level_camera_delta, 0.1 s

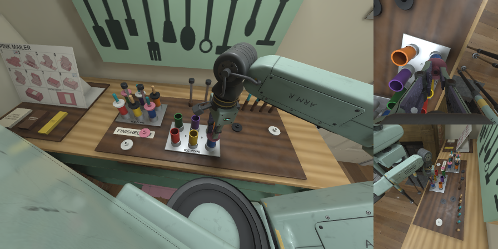R 100 373 257, 0 100 0, 16 0 -99, 15. Base. Head 26 52. Camera 515, 0 79 62, 100 0 0

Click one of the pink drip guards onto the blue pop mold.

R500507500500500500485
